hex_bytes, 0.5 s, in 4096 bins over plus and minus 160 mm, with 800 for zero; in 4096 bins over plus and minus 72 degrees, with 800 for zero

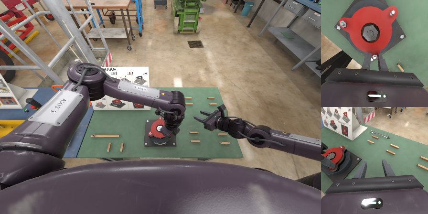R 224 570 309, -50 59 64, 79 0 61, 46. L 52 618 217, 0 100 0, 72 0 69, 20. Base. Head 0 57. Camera 707, 0 84 54, 100 0 0

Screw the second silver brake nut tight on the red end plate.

80080080080080080094E7FF8037FF804800196D0D800800800800800
